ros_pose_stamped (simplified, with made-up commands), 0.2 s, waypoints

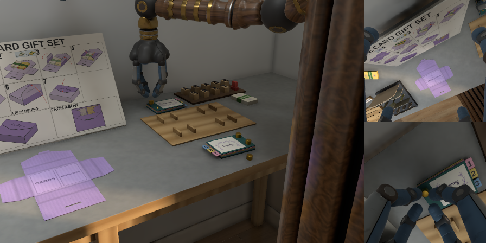R 839 -86 62, 0 0 -100, -96 -28 0, 23, tips 0 -21 179, 21 0 178, 0 21 179, -21 0 179. L 773 241 405, 4 -2 -100, 32 -95 3, 195, tips 0 110 179, 110 0 179, 0 -110 179, -110 0 179. Camera -255 396 470, 80 -44 -40, -48 -87 0
right_pose: {position: {x: 0.8387, y: -0.0864, z: 0.0625}, orientation: {x: -0.801, y: 0.599, z: -0.002, w: 0.000}}
right_gripper: {position: 0.0230}
right_thumb: {thumb_x: 0.0000, thumb_y: -0.0214, thumb_z: 0.1791}
right_index: {index_x: 0.0210, index_y: 0.0002, index_z: 0.1784}
right_middle: {middle_x: 0.0002, middle_y: 0.0212, middle_z: 0.1788}
right_ring: {ring_x: -0.0212, ring_y: 0.0003, ring_z: 0.1787}
left_pose: {position: {x: 0.7735, y: 0.2410, z: 0.4054}, orientation: {x: 0.986, y: 0.163, z: 0.020, w: 0.014}}
left_gripper: {position: 0.1954}
left_thumb: {thumb_x: 0.0000, thumb_y: 0.1097, thumb_z: 0.1789}
left_index: {index_x: 0.1098, index_y: 0.0000, index_z: 0.1788}
left_middle: {middle_x: 0.0000, middle_y: -0.1098, middle_z: 0.1788}
left_ring: {ring_x: -0.1098, ring_y: 0.0000, ring_z: 0.1788}

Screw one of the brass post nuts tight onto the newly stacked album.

right_pose: {position: {x: 0.8387, y: -0.0864, z: 0.0685}, orientation: {x: -0.970, y: 0.244, z: -0.001, w: -0.001}}
right_gripper: {position: 0.0231}
right_thumb: {thumb_x: 0.0000, thumb_y: -0.0207, thumb_z: 0.1792}
right_index: {index_x: 0.0205, index_y: 0.0002, index_z: 0.1785}
right_middle: {middle_x: 0.0003, middle_y: 0.0208, middle_z: 0.1789}
right_ring: {ring_x: -0.0214, ring_y: 0.0004, ring_z: 0.1787}
left_pose: {position: {x: 0.7733, y: 0.2412, z: 0.4052}, orientation: {x: 0.986, y: 0.163, z: 0.020, w: 0.014}}
